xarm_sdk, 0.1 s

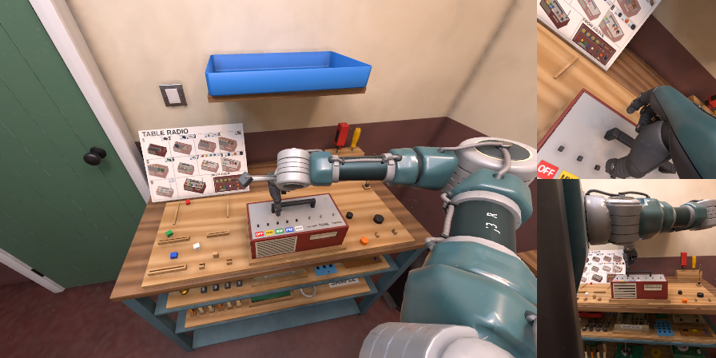R 483 -282 184, -2 0 -100, 94 -35 -2, 50, tips 15 3 124, 15 92 125, 6 44 74, -10 41 66, -22 39 59. Base. Head -31 40. Camera 125 -49 631, 66 -39 -64, -51 -86 0
arm.set_servo_cartesian([483.5, -281.5, 183.7, -179.1, 0.1, 69.7])
arm.set_gripper_position(441)
arm.move_thumb(14.9, 3.0, 124.4)
arm.move_index(15.1, 92.0, 125.4)
arm.move_middle(5.9, 43.7, 74.4)
arm.move_ring(-9.6, 40.6, 66.1)
arm.move_little(-21.7, 38.7, 59.1)
base.move(0.0, 0.0, 0.0)
head.move(-30.5, 39.8)

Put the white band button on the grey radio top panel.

arm.set_servo_cartesian([500.0, -227.3, 174.9, -179.6, -0.3, 72.2])
arm.set_gripper_position(312)
arm.move_thumb(14.9, 15.0, 124.4)
arm.move_index(15.1, 80.0, 125.4)
arm.move_middle(6.6, 43.4, 74.6)
arm.move_ring(-9.7, 40.7, 65.4)
arm.move_little(-21.5, 38.6, 59.1)
